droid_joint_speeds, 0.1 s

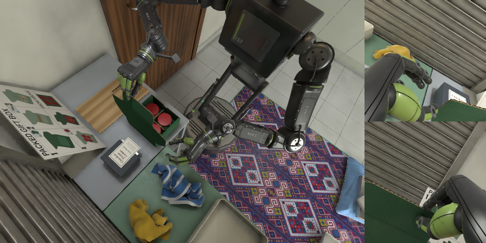R joints 77 54 -80 116 14 -50 82, 589 -162 297, 58 25 -78, 79 7 61, 0, tips 15 39 124, 16 53 125, 6 44 64, -10 41 57, -21 41 51. L joints 35 32 -50 107 -4 -52 129, 592 60 188, 57 -71 -42, -78 -62 0, 34, tips 15 -22 125, 24 -71 126, 6 -71 126, -10 -41 66, -22 -39 60. Torso joints 458. Base. Camera 732 170 872, -34 -22 -91, -71 69 10

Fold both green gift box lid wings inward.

[-0.78, 0.18, 0.17, 0.25, -1.60, 0.14, 0.64, 1.00, 0.000, 0.000, 0.000, 0.000, 0.000, 0.000, 0.000, 0.000, 0.000, 0.000, 0.000, 0.000, 0.000, 0.000, 0.000, 0.00, -0.01, 0.00, -0.03, 0.00, 0.02, 0.00, 0.65, 0.000, 0.000, 0.000, 0.000, 0.000, 0.000, 0.000, 0.000, 0.000, 0.000, 0.000, 0.000, 0.000, 0.000, 0.000, 0.004, 0.000, 0.000, 0.00]
